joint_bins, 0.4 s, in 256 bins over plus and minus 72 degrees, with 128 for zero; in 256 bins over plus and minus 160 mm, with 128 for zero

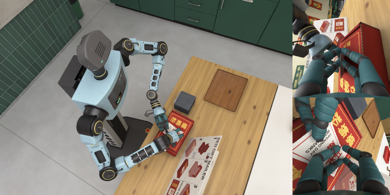R joints 13 33 -38 110 51 -58 4, 448 -46 881, 30 60 -74, 73 36 58, 3, tips 18 -10 131, 19 10 131, -19 11 131, -19 -3 128. L joints 45 44 -105 117 125 32 -64, 361 -43 904, 55 -78 -29, -36 9 -93, 0, tips 18 7 130, 19 -6 131, -19 -7 131, -19 7 132. Torso joints 768. Base. Camera 500 -453 2088, -23 44 -87, 95 28 -11

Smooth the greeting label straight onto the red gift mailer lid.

128 128 128 128 128 128 128 10 129 127 127 128 128 128 128 128 128 128 123 129 128 128 128 128 128 128 128 16 128 135 129 128 120 130 128 120 129 128 136 130 128 128 128 128
